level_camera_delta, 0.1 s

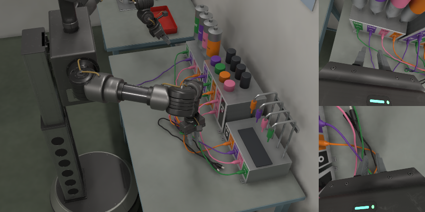R 151 1335 1116, 10 98 -18, -85 0 -52, 22. L 38 1201 1733, 56 82 13, 23 0 -97, 34. Base. Camera 1420, 0 70 71, 100 1 0

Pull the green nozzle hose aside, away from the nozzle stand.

R500508499500499499497 L500500500 B500500500
